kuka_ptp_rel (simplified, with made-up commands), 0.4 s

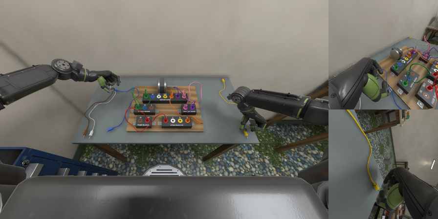R joints 78 59 -109 92 72 -109 112, 323 -445 30, -63 5 -78, 0 -100 -6, 12, tips 18 28 106, 17 66 108, 7 44 74, -10 41 65, -21 39 59. L joints 87 63 -102 83 137 -45 -17, 519 253 154, -24 -53 -81, -91 42 -1, 12, tips 17 -28 107, 17 -66 108, 6 -44 74, -10 -40 66, -22 -39 60. Torso joints 430. Base. Head 0 56. Camera 94 0 586, 56 0 -83, 0 -100 0

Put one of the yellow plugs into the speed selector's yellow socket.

R: PTP_REL {A1 -0.53, A2 -0.71, A3 -0.68, A4 -1.32, A5 0.28, A6 0.93, A7 0.01}
R: GRIP(12.1)
L: GRIP(12.3)
